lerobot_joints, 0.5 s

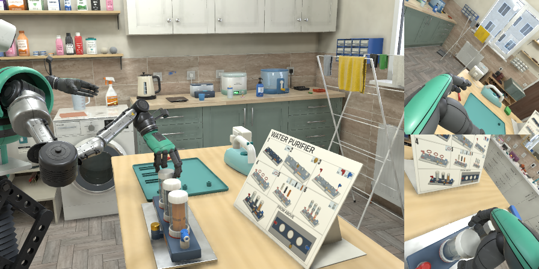R joints -30 54 41 124 26 -111 90, 282 -557 160, 2 0 -100, -9 -100 0, 68, tips 13 4 124, 24 86 126, 6 88 125, -10 41 59, -22 40 53. L joints 29 39 -9 118 76 -58 67, 495 95 366, 1 -96 -27, -100 -4 8, 96, tips 15 12 123, 21 -106 124, 4 -106 125, -13 -107 122, -28 -104 102. Torso joints 336. Base. Camera -580 -1316 570, 79 56 -24, 58 -82 -2
{"right_j1.pos": -30.0, "right_j2.pos": 53.8, "right_j3.pos": 40.7, "right_j4.pos": 124.1, "right_j5.pos": 26.2, "right_j6.pos": -111.5, "right_j7.pos": 89.7, "right_grip.pos": 71, "right_thumb_x.pos": 13.3, "right_thumb_y.pos": 4.3, "right_thumb_z.pos": 124.3, "right_index_x.pos": 24.2, "right_index_y.pos": 86.4, "right_index_z.pos": 125.7, "right_middle_x.pos": 6.2, "right_middle_y.pos": 88.0, "right_middle_z.pos": 125.5, "right_ring_x.pos": -10.3, "right_ring_y.pos": 41.4, "right_ring_z.pos": 58.6, "right_little_x.pos": -21.8, "right_little_y.pos": 39.6, "right_little_z.pos": 53.3, "left_j1.pos": 28.9, "left_j2.pos": 38.7, "left_j3.pos": -8.8, "left_j4.pos": 118.4, "left_j5.pos": 76.1, "left_j6.pos": -58.2, "left_j7.pos": 66.9, "left_grip.pos": 100, "left_thumb_x.pos": 15.1, "left_thumb_y.pos": 12.0, "left_thumb_z.pos": 123.1, "left_index_x.pos": 21.1, "left_index_y.pos": -105.6, "left_index_z.pos": 124.2, "left_middle_x.pos": 4.0, "left_middle_y.pos": -106.2, "left_middle_z.pos": 125.3, "left_ring_x.pos": -12.6, "left_ring_y.pos": -106.9, "left_ring_z.pos": 121.5, "left_little_x.pos": -28.1, "left_little_y.pos": -104.4, "left_little_z.pos": 102.2, "t1.pos": 335.9, "forward.pos": 0.0, "left.pos": 0.0, "turn_left.pos": 0.0}

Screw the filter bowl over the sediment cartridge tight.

{"right_j1.pos": -30.1, "right_j2.pos": 55.9, "right_j3.pos": 45.9, "right_j4.pos": 125.7, "right_j5.pos": 29.9, "right_j6.pos": -115.0, "right_j7.pos": 88.1, "right_grip.pos": 70, "right_thumb_x.pos": 14.5, "right_thumb_y.pos": 5.2, "right_thumb_z.pos": 124.2, "right_index_x.pos": 24.0, "right_index_y.pos": 87.8, "right_index_z.pos": 125.7, "right_middle_x.pos": 6.2, "right_middle_y.pos": 87.1, "right_middle_z.pos": 125.3, "right_ring_x.pos": -10.3, "right_ring_y.pos": 39.0, "right_ring_z.pos": 63.9, "right_little_x.pos": -21.5, "right_little_y.pos": 39.4, "right_little_z.pos": 59.6, "left_j1.pos": 28.9, "left_j2.pos": 38.8, "left_j3.pos": -8.7, "left_j4.pos": 118.5, "left_j5.pos": 76.1, "left_j6.pos": -58.2, "left_j7.pos": 67.0, "left_grip.pos": 100, "left_thumb_x.pos": 15.0, "left_thumb_y.pos": 12.0, "left_thumb_z.pos": 123.1, "left_index_x.pos": 21.1, "left_index_y.pos": -105.6, "left_index_z.pos": 124.2, "left_middle_x.pos": 4.0, "left_middle_y.pos": -106.2, "left_middle_z.pos": 125.3, "left_ring_x.pos": -12.6, "left_ring_y.pos": -106.9, "left_ring_z.pos": 121.5, "left_little_x.pos": -28.1, "left_little_y.pos": -104.4, "left_little_z.pos": 102.2, "t1.pos": 335.3, "forward.pos": 0.0, "left.pos": 0.0, "turn_left.pos": 0.0}
